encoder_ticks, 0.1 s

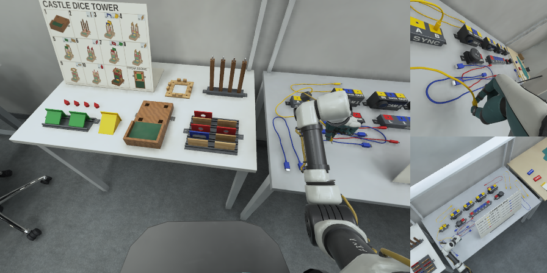R joints 25 21 90 -19 -97 47, 476 -474 851, -17 -15 -97, 48 -87 5, 0, tips 16 36 125, 16 58 126, 7 45 63, -10 43 56, -22 41 51. Torso joints 306. Base. Head -1 51. Camera 98 -5 1395, 57 0 -82, -1 -100 0
2331,2290,3077,1827,940,2578,0,16,36,125,16,58,126,7,45,63,-10,43,56,-22,41,51,306,0,0,2048,2042,2630

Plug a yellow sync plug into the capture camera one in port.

2323,2297,3092,1847,946,2589,0,16,45,122,17,48,123,7,45,63,-10,43,56,-22,41,52,306,0,0,2048,2042,2630
